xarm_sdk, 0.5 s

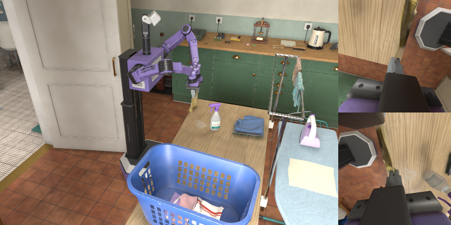R 444 -15 969, 12 1 -99, 99 3 12, 2. L 436 130 941, 12 0 -99, -99 -2 -12, 2. Base. Camera 936 -1914 2032, -29 80 -53, 94 34 -1
right.set_servo_cartesian([444.0, -14.9, 968.8, 173.1, -0.4, 91.8])
right.set_gripper_position(17)
left.set_servo_cartesian([436.3, 130.2, 940.8, -173.1, -0.2, -88.9])
left.set_gripper_position(19)
base.move(0.0, 0.0, 0.0)

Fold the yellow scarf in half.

right.set_servo_cartesian([407.6, -15.3, 987.6, 176.0, 0.1, 90.3])
right.set_gripper_position(8)
left.set_servo_cartesian([406.4, 131.8, 959.4, -175.8, 0.0, -89.8])
left.set_gripper_position(0)
